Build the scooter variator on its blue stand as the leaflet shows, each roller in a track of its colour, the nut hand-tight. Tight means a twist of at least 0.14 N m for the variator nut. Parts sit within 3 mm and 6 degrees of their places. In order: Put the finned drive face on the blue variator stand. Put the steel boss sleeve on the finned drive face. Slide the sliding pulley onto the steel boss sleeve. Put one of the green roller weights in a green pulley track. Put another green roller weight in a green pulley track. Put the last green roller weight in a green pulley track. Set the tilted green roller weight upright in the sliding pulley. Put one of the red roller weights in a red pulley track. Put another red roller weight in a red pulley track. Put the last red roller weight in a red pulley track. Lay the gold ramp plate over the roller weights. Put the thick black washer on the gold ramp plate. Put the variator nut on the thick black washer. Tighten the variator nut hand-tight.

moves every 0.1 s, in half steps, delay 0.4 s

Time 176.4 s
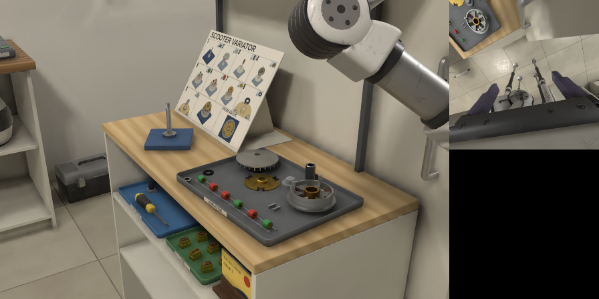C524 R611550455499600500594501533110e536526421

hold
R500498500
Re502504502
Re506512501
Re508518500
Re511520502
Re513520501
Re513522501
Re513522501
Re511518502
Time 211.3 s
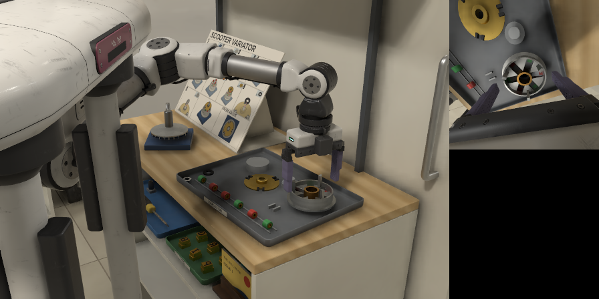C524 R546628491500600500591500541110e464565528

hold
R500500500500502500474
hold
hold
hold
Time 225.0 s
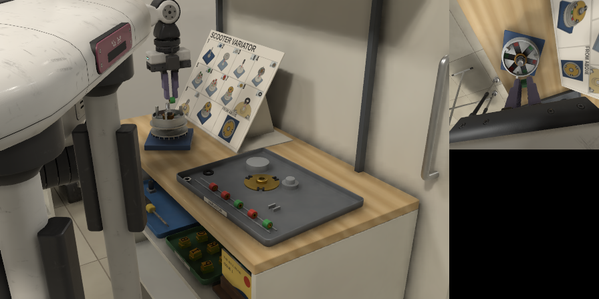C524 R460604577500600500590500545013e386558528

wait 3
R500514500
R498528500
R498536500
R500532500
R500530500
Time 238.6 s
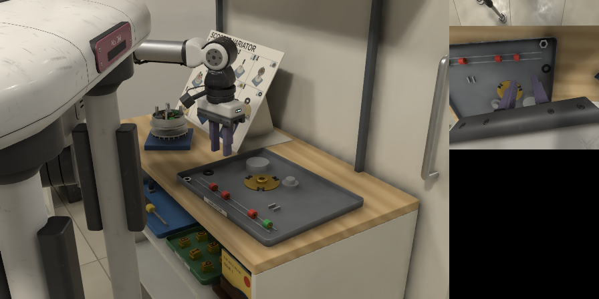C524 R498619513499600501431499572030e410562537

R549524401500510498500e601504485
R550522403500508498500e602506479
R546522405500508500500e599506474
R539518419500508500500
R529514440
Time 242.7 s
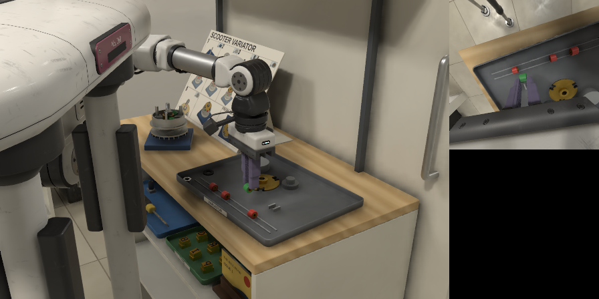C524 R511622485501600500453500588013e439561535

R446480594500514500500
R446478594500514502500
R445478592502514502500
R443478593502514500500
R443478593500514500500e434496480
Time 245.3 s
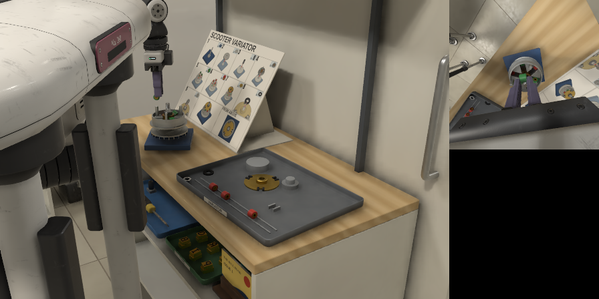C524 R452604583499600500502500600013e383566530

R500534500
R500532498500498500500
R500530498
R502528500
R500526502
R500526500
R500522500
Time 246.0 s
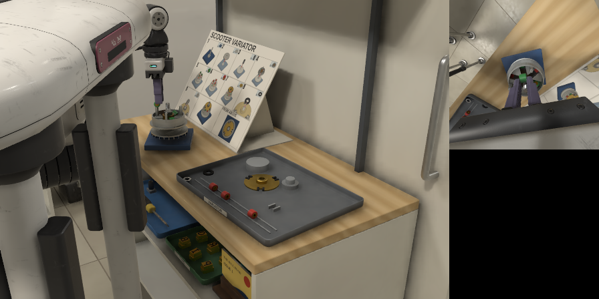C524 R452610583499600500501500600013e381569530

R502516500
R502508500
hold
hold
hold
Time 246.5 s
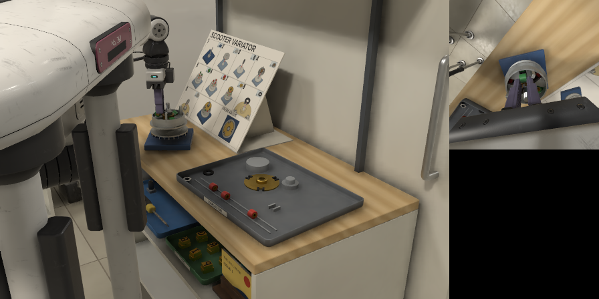C524 R452616583499600500501500600013e380572531

R500500500500500500510
R500500500500500500503
R500488500
R500468500
R504444491500496500507
R514430472500488500500
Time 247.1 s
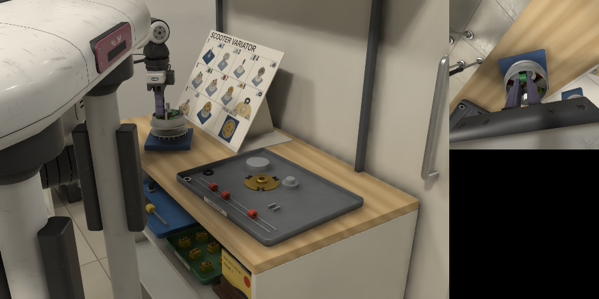C524 R452618583500600500501500600013e380573531

R529442448500482500500
R542476423500480500500
R551508407500478500500
R552524402500476500500
R552530404498476498500
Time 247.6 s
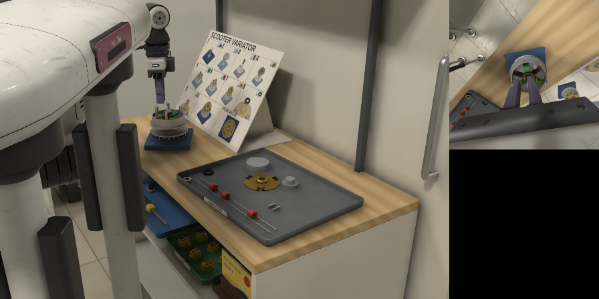C524 R454606579500600500495500600016e381568530

R551536407498478498500
R551540407498480498500
R550542405498482500500
R551542407498480500500e532502515
R551540407500480500500e538498516
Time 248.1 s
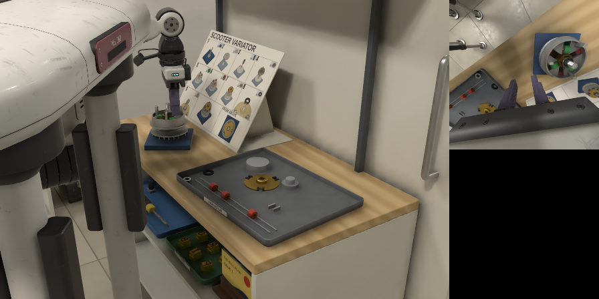C524 R467609556500600501475499597030e382564529

R551540407500480498500e545498517
R551540407500480498500
R549540409498478500500
R548538413498480500500
R539532428498484500500
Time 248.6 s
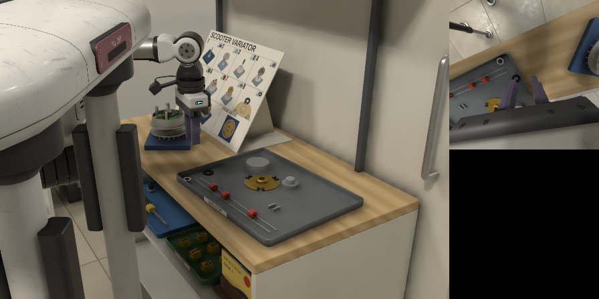C524 R480619532500600501459499591030e389563532

R529522446500488498500
R517512467500492498500
hold
R502502498
hold
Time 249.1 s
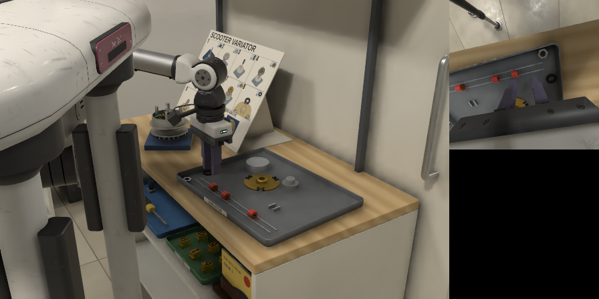C524 R491629511499600500444500583030e404561536

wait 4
R502510500
R502522500
R502528498
R500522498
R500512500
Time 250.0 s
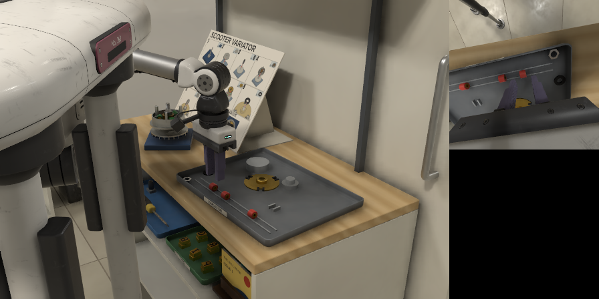C524 R493630508500600500442500582030e408560536

R500504500
hold
R500500500500500500477
hold
hold
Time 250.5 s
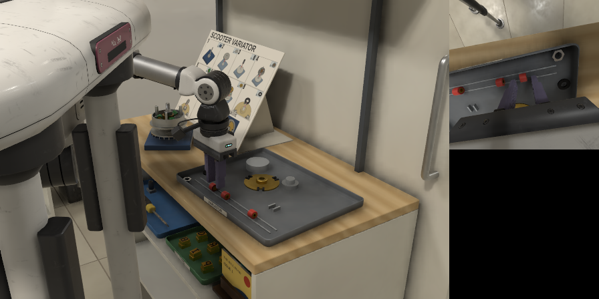C524 R493635508500600500442500582030e409562537

hold
hold
hold
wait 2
R498478500500498500500
R495454507500496500500
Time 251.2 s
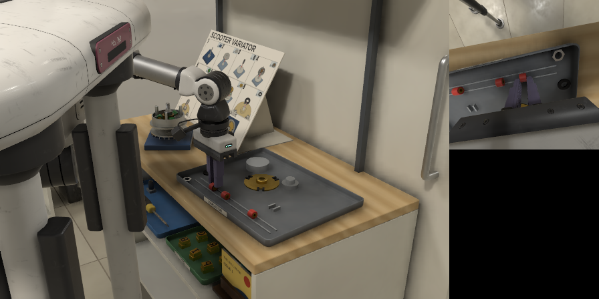C524 R493635508500600500442500582013e409562537

R481440533500490500500
R467440563500486502500
R455446584500484500500
R451454591500484500500e432502481
R447458594500484500500
R447460594500484502500
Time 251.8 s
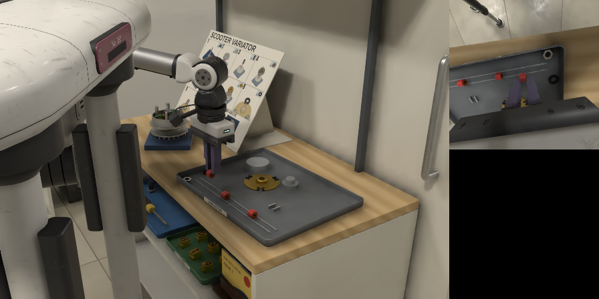C524 R491626512500600500439500579013e405559535

R448460596500486502500
R450462595500486500500
R450462595502486500500
R448464596502486500500
R448468596502484502500
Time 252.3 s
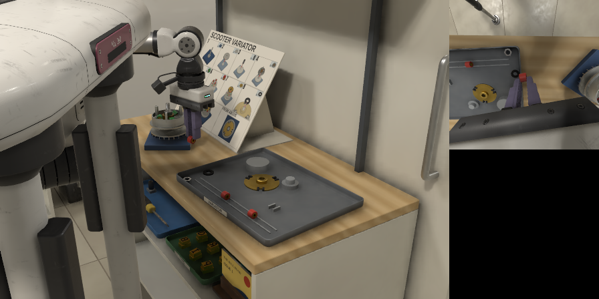C524 R478614536500600500428500569013e389558530

R446476598500482502500
R448484596500482500500
R452492589500484500500
R465498570502488500500
R476500547
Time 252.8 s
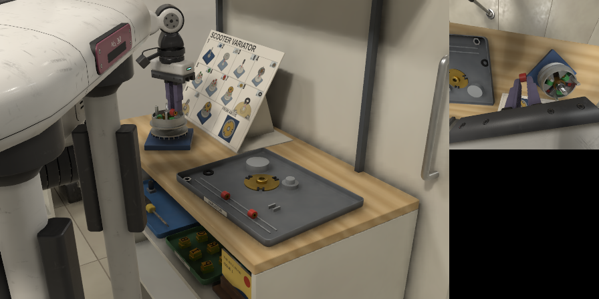C524 R464605560500600500419500559013e382558526

R487500523
hold
hold
hold
R500500500500498500500
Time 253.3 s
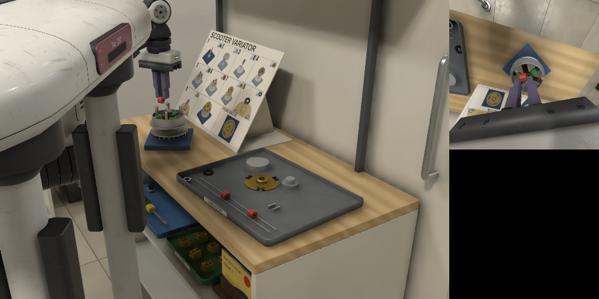C524 R454604578500600500414500551013e382559527

hold
hold
R509490486500504500500
R519484467500508500500
R533490439500512500500
R543506420500514500500
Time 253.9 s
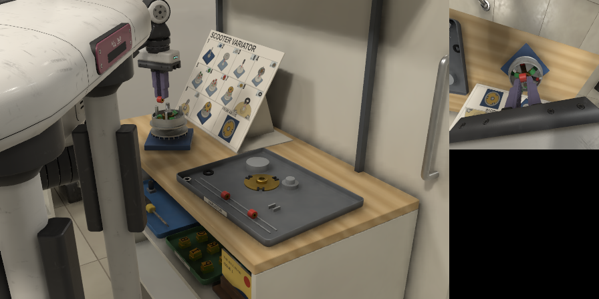C524 R454604578500600500413500550013e382559527

R549522409498516500500
R551530407498518500500
R551536408498516500500
R550540411500514500500
R550544411500514500500e520512516
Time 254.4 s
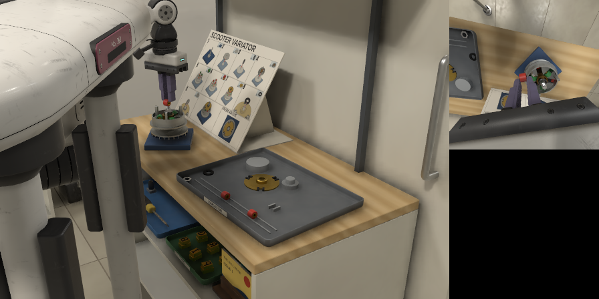C524 R461603565500600501418500558013e381557526

R549544409500514500500e529514520
R549542409498514500500e535510521
R550542411498516498500
R550542411498516498500
R548544411500514500500
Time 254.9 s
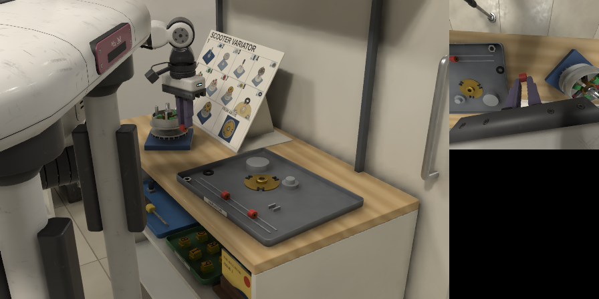C524 R474613542500600501427499568013e385558528

R546542414500512500500
R542538423500512500500
R532530442500510500500
R522524462500510498500
R510522481
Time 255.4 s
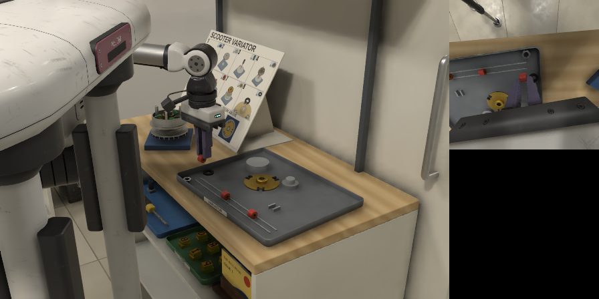C524 R487624519499600500436499577013e397559533

R503524495
R500524500
R500522500
R500514500
hold
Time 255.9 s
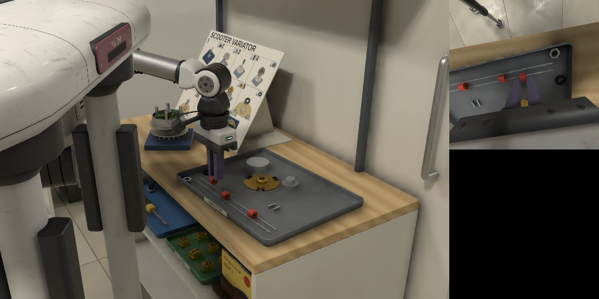C524 R493631508500600500443500582013e408561536

hold
R500500500500500500511
hold
hold
hold
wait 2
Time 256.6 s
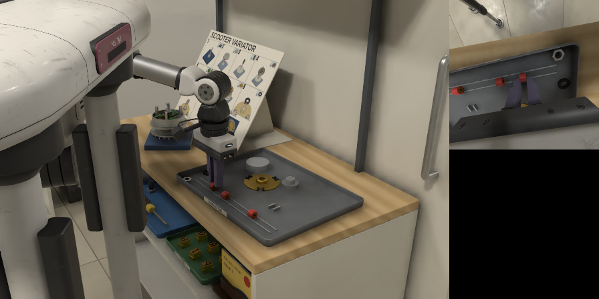C524 R493635508500600500442500582013e409562537

R500488500
R500466500498498498500
R495442513495494495492
R485426534493490487500
R472430560490486484500
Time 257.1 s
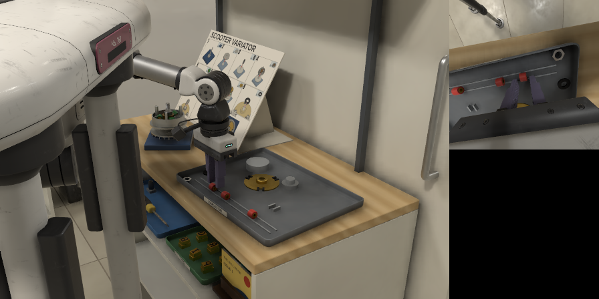C524 R493635508500600500442500582024e409562537

R461446581490486484500e408528482
R456460594489486486500
R454464597489486486500
R454466597489486486500
R454466597489488486500
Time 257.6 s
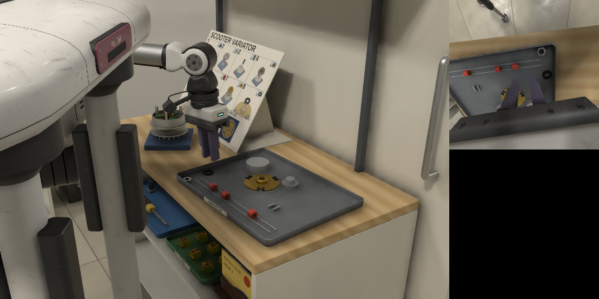C524 R489620516509599495437510577017e397561534

R455466598489488486500
R454466597489488488500
R454468597489486488500
R454472597489486486500
R453478599489488486500
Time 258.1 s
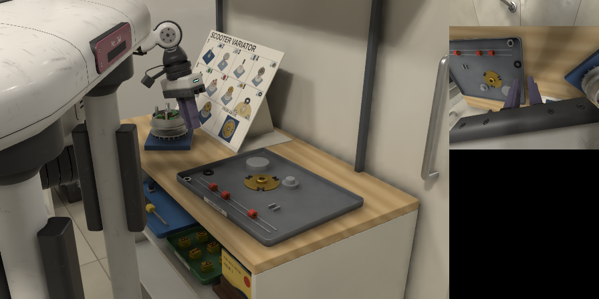C524 R478610541523596487431526567016e379569529

R451486599487488487500
R451494601487488489500
R453500601487488489500
R456506596487488489500
R461508589488488491500
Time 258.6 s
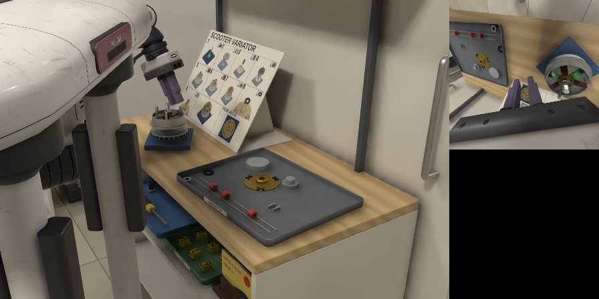C524 R465603566536591480428541555016e374575527

R476518565490492492500
R500534529
R517546502
R521542491
R515528493
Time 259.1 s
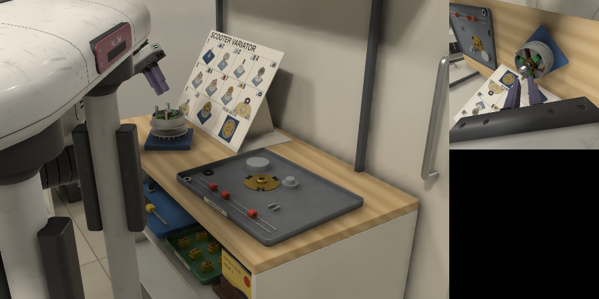C524 R454604590548584473427555542016e380579531

R507512496
R502502500
hold
hold
hold
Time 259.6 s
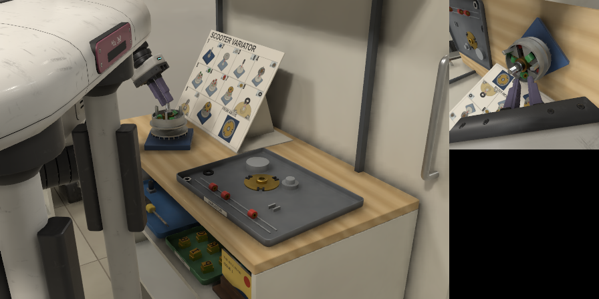C524 R457613591549583473428556541016e381584533

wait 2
R505508497
R511516493
R513518493
R509516494
R507514496
R505512497
R507510496500502500500
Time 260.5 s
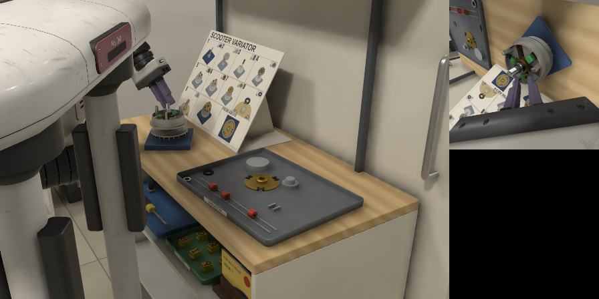C524 R458615590549583473428556541016e381585533

R505508497
R504506499
hold
hold
hold
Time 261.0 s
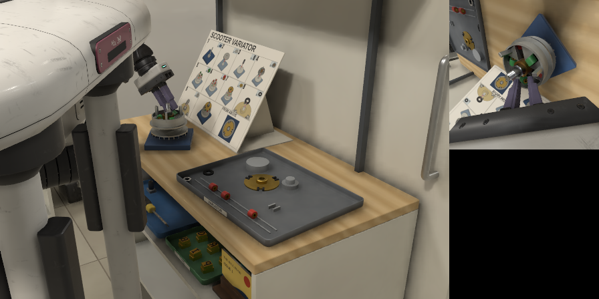C524 R460618589548583472428556542016e381587533

hold
R500502500500500500497
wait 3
R500500500500500500497
hold
R500502500500500500497
hold
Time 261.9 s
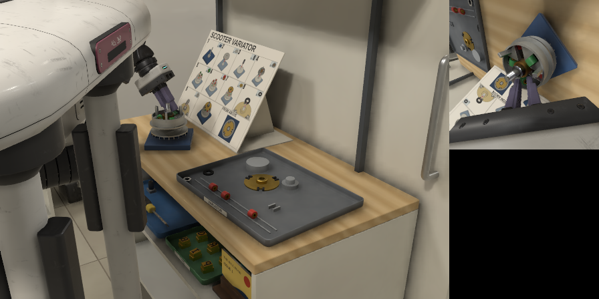C524 R460618589548583472428556542013e381587533

hold
hold
hold
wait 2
R500504500
hold
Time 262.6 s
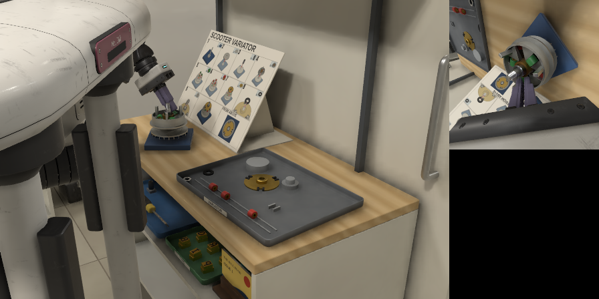C524 R461618589549583472428556542004e381587533

hold
R500502500
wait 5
R498502502
R497502503
R495504503
R495504503500498500512
R495504503
R497500503500500500500
R493492504
R489484507
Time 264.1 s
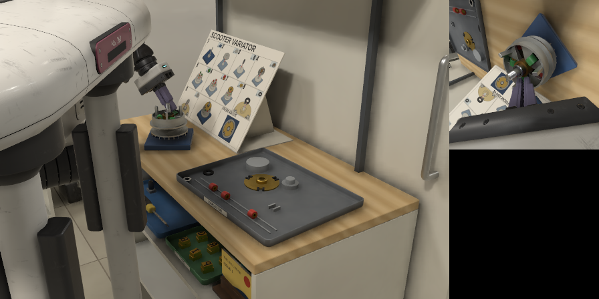C524 R460618589548583472428556542003e381587533

R486476509
R486476509
R492484508
R498496502
hold
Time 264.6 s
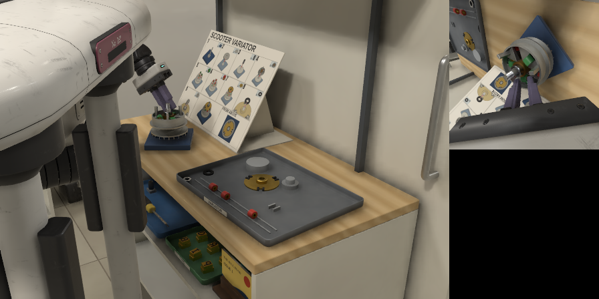C524 R459617589549583472428556541015e381587533

hold
hold
R489482505
R481462506
R486448491505502503500
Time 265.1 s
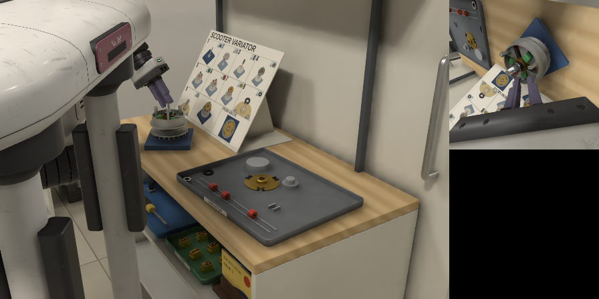C524 R457614591549583472428556541015e381585533

R499450467508506506500
R520468436510510510500
R538488414513512513500
R547502401515512513500
R547506399515512513515
R547512399513512513500
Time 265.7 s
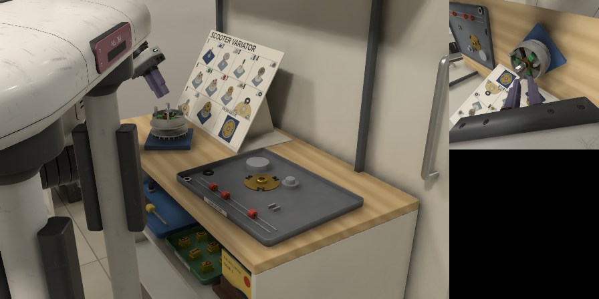C524 R454605589547585474428553544015e380580532

R548520403513514513500
R548530405513514513500e507492503
R546538405511514514500e516488507
R544542406511514514500e523484509
R545542408511514514500e532480513
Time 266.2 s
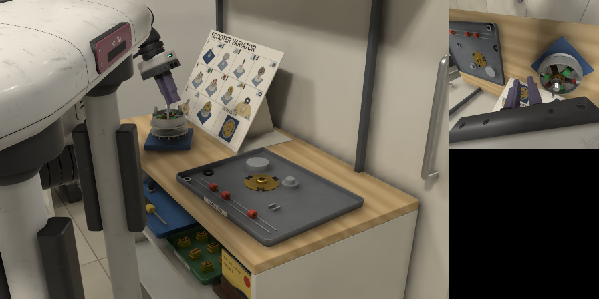C524 R465605565534592481428538557015e374575527

R545544408511512514500e541480517
R545544408511512514500e554476521
R543544408510514516500e565472522
R543542408510514516500e577474524
R541540411509514514500
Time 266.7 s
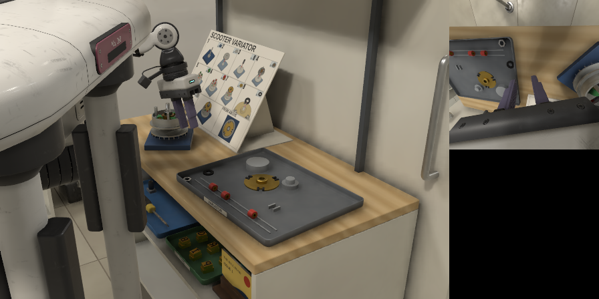C524 R477614541520597489432522570030e379570529

R539536417509512512500
R531528438507510511500
R521520456504506507500
R510510479
R503502493
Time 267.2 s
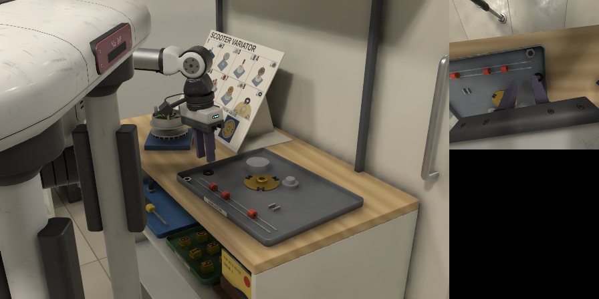C524 R488625518505600497439506579030e396564535

hold
hold
hold
hold
hold
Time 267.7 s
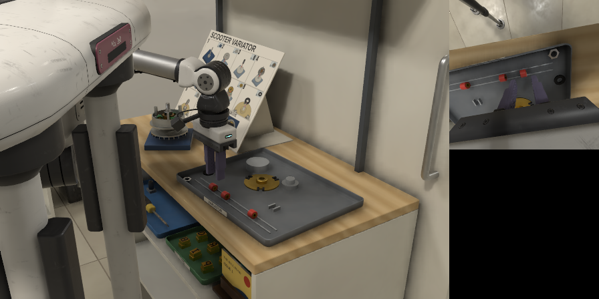C524 R493629508500600500442500582030e408561536

R500514500
R500526500
R500530500
R500524500
R500514498
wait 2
R500500500500502500477
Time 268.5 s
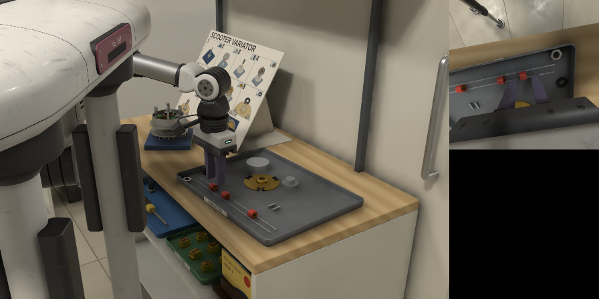C524 R493633508500600500442500582030e408563537

hold
hold
hold
hold
hold
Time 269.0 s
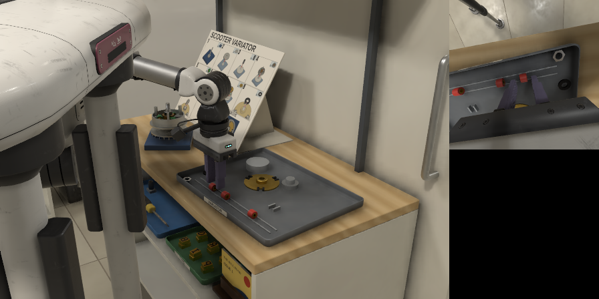C524 R493635508500600500443500582030e409564537

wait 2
R498478502500496500500
R494454510500492500500
R481440535500488500500
R469440560500482500500
R457446582500480500500
R451454591500482500500
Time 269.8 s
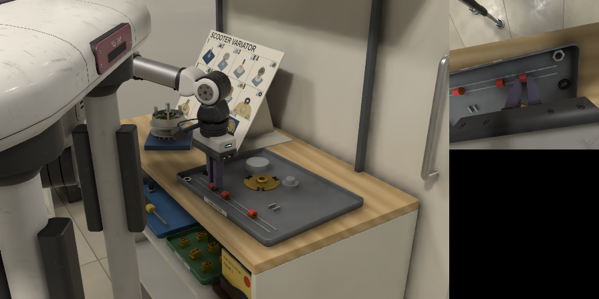C524 R493634508500600500442500582013e408563537

R449458593500482502500
R450460595500480502500
R450460595500480500500e457500483
R448462596500480500500e462502484
R447462594500482500500e472498486
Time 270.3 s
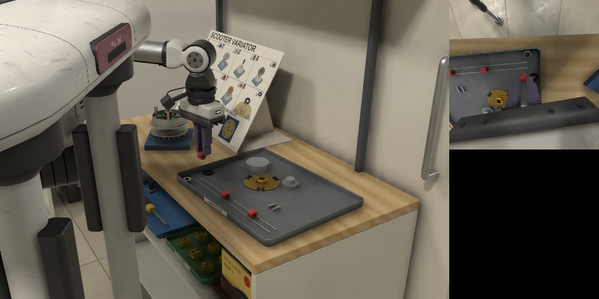C524 R484620523501600500431501573013e395559532

R449464593502482502500e479496488
R450468597502480502500e486496491
R448476598500480500500
R448486596500480500500
R452492589502482500500
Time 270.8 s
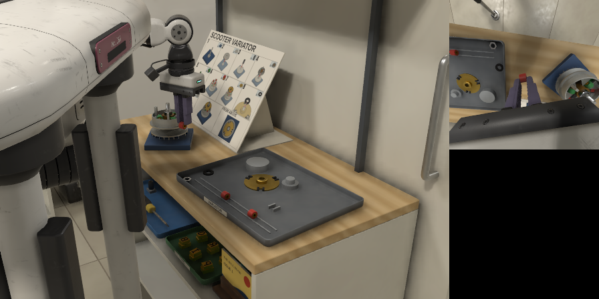C524 R471610548500600499420501560013e384558528

R465496570502486502500
R476500547502490502500
R489500523
hold
R498500500500500500500
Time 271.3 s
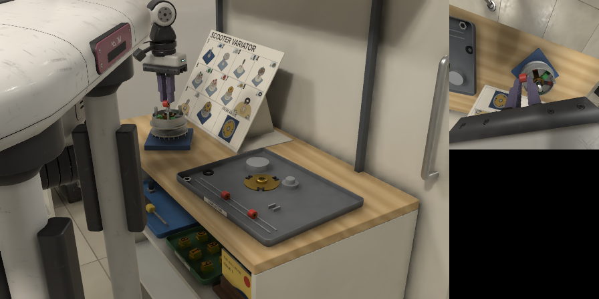C524 R458604572500600499411501545013e381559527

R500500500
hold
hold
hold
R502516500
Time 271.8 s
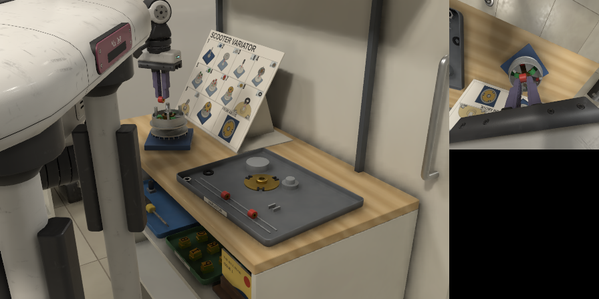C524 R454604578500600500409500541013e382559527

R504530499500498500500
R502536500
R502530502
R500528500
R500528500
R500528500
R502526500
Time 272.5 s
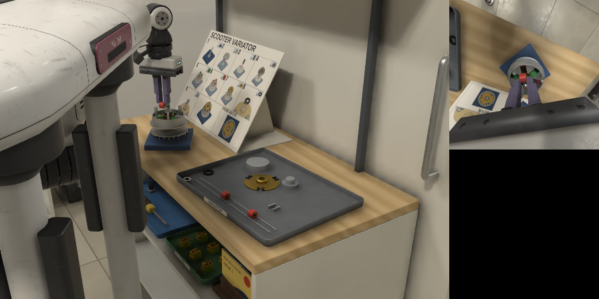C524 R455609578500600500408500540013e382561528

R500522500
R500516502
R500510502
hold
R500500500
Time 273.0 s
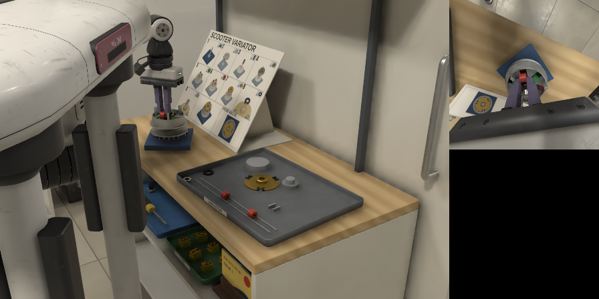C524 R455616578500600500408500540013e381564528

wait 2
R500500500500500500510
R500500500500500500503
R500488500
R500468500
R505446493500502500517
R510428479500508500500
